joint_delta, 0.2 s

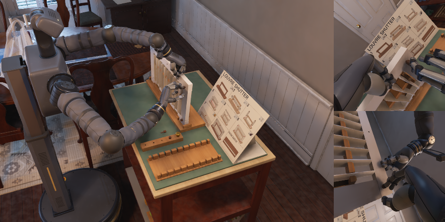R joints 64 70 -90 110 -86 -45 108, 613 -261 271, 100 -1 -4, 4 71 71, 23, tips 15 28 125, 23 65 125, 6 66 126, -10 40 66, -21 39 59. L joints 102 -11 -87 50 75 -69 41, 633 -174 301, 0 0 -100, -91 41 0, 0, tips 9 -43 122, 21 -45 124, 6 -44 69, -10 -41 62, -21 -40 56. Torso joints 733. Base. Camera 47 -1435 1191, 30 72 -63, 92 -39 -1

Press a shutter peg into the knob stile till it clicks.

R501495502488501502504501t500500500i500504501m500500500r500500500l501500500 L499497500493501501495500t502501500i500497501m500500499r500500500l500500500
